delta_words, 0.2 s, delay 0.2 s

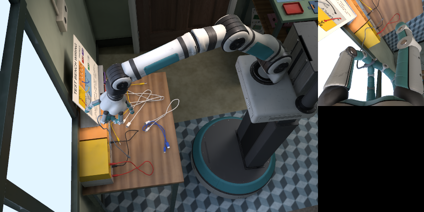R -197 1089 574, -24 97 -9, 12 -6 -99, 7, tips 0 -11 132, 89 -29 145, 7 10 132, -7 10 132, -89 -29 145. Base. Camera 2360, 0 87 50, 100 0 0

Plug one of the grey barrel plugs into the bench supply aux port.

R down 15 tipaway 0 close 7t500512490i500500500m493490491r507491491l500500500 B500500500
